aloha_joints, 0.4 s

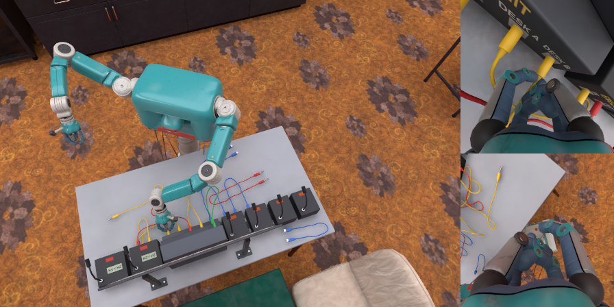R joints 67 118 -58 130 -69 60 5, 356 -410 291, 38 18 -91, -82 -39 -42, 0, tips 0 18 95, 12 0 123, 0 -16 67, -12 0 123. L joints 78 18 -88 64 -127 76 103, 592 107 33, 45 28 -85, 73 43 53, 0, tips 0 -18 95, 8 0 120, 0 16 67, -7 0 120. Torso joints 502. Base. Camera 907 506 1659, -45 -11 -88, -27 96 1
[1.357, 0.315, -1.541, 1.122, -2.217, 1.321, 1.796, 0.00, 0.000, -0.018, 0.095, 0.008, 0.000, 0.120, 0.000, 0.016, 0.067, -0.007, 0.000, 0.120, 1.165, 2.066, -1.019, 2.264, -1.199, 1.050, 0.092, 0.00, 0.000, 0.018, 0.095, 0.012, 0.000, 0.123, 0.000, -0.016, 0.067, -0.012, 0.000, 0.123, 0.502, 0.000, 0.000, 0.000]

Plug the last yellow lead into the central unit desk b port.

[1.356, 0.319, -1.545, 1.128, -2.234, 1.327, 1.811, 0.00, 0.000, -0.024, 0.084, -0.003, 0.000, 0.115, 0.000, 0.016, 0.075, 0.003, 0.000, 0.115, 1.165, 2.061, -1.017, 2.262, -1.202, 1.053, 0.096, 0.00, 0.000, 0.023, 0.085, 0.012, 0.000, 0.123, 0.000, -0.016, 0.075, -0.011, 0.000, 0.123, 0.502, 0.000, 0.000, 0.000]
